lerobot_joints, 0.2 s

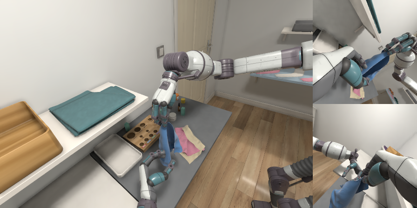R joints 92 17 -58 88 80 -63 -14, 760 182 362, 7 25 -97, 27 93 25, 0, tips 19 51 153, 30 61 155, 6 60 154. L joints 57 32 -14 63 123 -88 3, 738 255 226, -53 -85 -3, -85 53 0, 35, tips 21 -30 153, 30 -86 154, 6 -86 155. Torso joints 483. Base. Camera 632 605 755, 27 -78 -57, -96 -27 -9
{"right_j1.pos": 92.1, "right_j2.pos": 17.3, "right_j3.pos": -57.8, "right_j4.pos": 87.7, "right_j5.pos": 80.1, "right_j6.pos": -63.1, "right_j7.pos": -14.4, "right_grip.pos": 0, "right_thumb_x.pos": 19.3, "right_thumb_y.pos": 50.7, "right_thumb_z.pos": 153.1, "right_index_x.pos": 30.3, "right_index_y.pos": 61.5, "right_index_z.pos": 154.5, "right_middle_x.pos": 5.8, "right_middle_y.pos": 60.0, "right_middle_z.pos": 154.1, "left_j1.pos": 56.7, "left_j2.pos": 32.3, "left_j3.pos": -14.3, "left_j4.pos": 63.1, "left_j5.pos": 123.1, "left_j6.pos": -88.2, "left_j7.pos": 3.0, "left_grip.pos": 30, "left_thumb_x.pos": 20.8, "left_thumb_y.pos": -30.3, "left_thumb_z.pos": 153.4, "left_index_x.pos": 29.7, "left_index_y.pos": -86.2, "left_index_z.pos": 154.5, "left_middle_x.pos": 5.9, "left_middle_y.pos": -86.0, "left_middle_z.pos": 154.7, "t1.pos": 483.3, "forward.pos": 0.0, "left.pos": 0.0, "turn_left.pos": 0.0}

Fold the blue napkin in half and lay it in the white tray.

{"right_j1.pos": 92.1, "right_j2.pos": 17.3, "right_j3.pos": -57.8, "right_j4.pos": 87.7, "right_j5.pos": 80.1, "right_j6.pos": -63.1, "right_j7.pos": -14.3, "right_grip.pos": 0, "right_thumb_x.pos": 22.8, "right_thumb_y.pos": 68.3, "right_thumb_z.pos": 146.5, "right_index_x.pos": 29.0, "right_index_y.pos": 49.1, "right_index_z.pos": 149.4, "right_middle_x.pos": 6.4, "right_middle_y.pos": 55.1, "right_middle_z.pos": 151.8, "left_j1.pos": 56.6, "left_j2.pos": 32.4, "left_j3.pos": -14.3, "left_j4.pos": 63.2, "left_j5.pos": 123.1, "left_j6.pos": -88.2, "left_j7.pos": 3.0, "left_grip.pos": 30, "left_thumb_x.pos": 21.0, "left_thumb_y.pos": -30.1, "left_thumb_z.pos": 153.4, "left_index_x.pos": 29.7, "left_index_y.pos": -86.3, "left_index_z.pos": 154.4, "left_middle_x.pos": 5.9, "left_middle_y.pos": -86.1, "left_middle_z.pos": 154.6, "t1.pos": 483.3, "forward.pos": 0.1, "left.pos": 0.0, "turn_left.pos": 0.0}
